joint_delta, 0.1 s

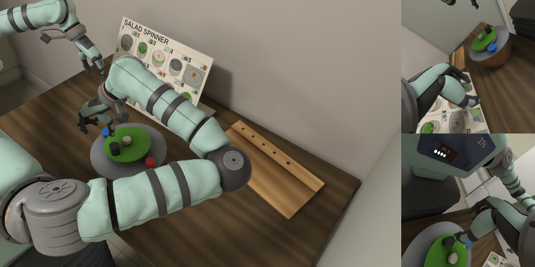R joints 81 52 -50 128 141 -86 -5, 285 -36 266, 0 0 -100, -54 84 0, 35, tips 13 7 105, 13 72 105, 5 37 62. L joints 61 72 -40 106 134 -85 -12, 464 206 225, 0 0 -100, -17 99 0, 24, tips 13 -14 104, 13 -64 105, 6 -36 62. Torso joints 244. Base. Camera -8 -572 878, 54 40 -74, 62 -78 3

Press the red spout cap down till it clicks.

R530506517518532504531524t500482498i500517498m500500499 L499499499499499500499501t500501500i500499500m500500500 B500500500
